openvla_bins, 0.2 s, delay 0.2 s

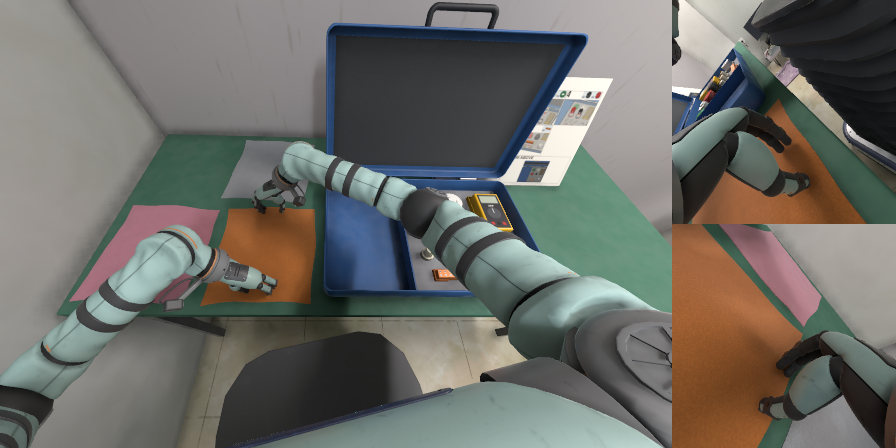R -182 -41 642, -4 53 85, -100 -2 -3, 38, tips 12 14 105, 18 65 106, 3 64 105. L -183 153 520, -3 53 84, -100 -2 -2, 38, tips 13 -14 105, 18 -65 105, 4 -65 105. Base. Head -12 49. Camera 1324, 3 -53 -85

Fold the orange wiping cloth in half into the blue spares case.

128 128 128 128 128 128 120 128 128 128 128 128 128 128 128 128 128 129 129 128 128 128 121 128 128 128 128 128 128 128 128 128 128 128 128 128 128
